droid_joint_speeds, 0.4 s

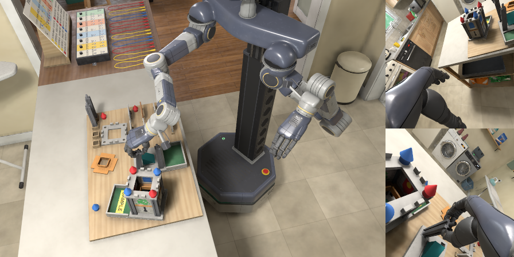R joints -12 87 -79 45 36 -95 77, 643 18 178, 3 -17 -99, 89 -45 10, 17, tips 15 31 124, 23 63 125, 7 62 125, -10 42 56, -22 42 51. L joints -77 -66 147 121 90 -113 5, 275 411 279, 0 0 -100, -100 0 0, 96, tips 15 12 123, 21 -106 124, 4 -106 125, -13 -107 122, -28 -104 102. Torso joints 546. Base. Camera 970 745 1219, -41 -49 -77, -74 67 -3

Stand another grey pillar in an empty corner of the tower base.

[-0.02, -0.02, 0.00, -0.01, -0.01, 0.01, 0.01, 0.98, 0.000, 0.000, 0.000, 0.000, 0.000, 0.000, 0.000, 0.000, 0.000, 0.000, 0.000, 0.000, 0.000, 0.000, 0.000, 0.00, 0.00, 0.00, 0.00, 0.00, 0.00, 0.00, 0.00, 0.000, 0.000, 0.000, 0.000, 0.000, 0.000, 0.000, 0.000, 0.000, 0.000, 0.000, 0.000, 0.000, 0.000, 0.000, 0.000, 0.000, 0.000, 0.000]
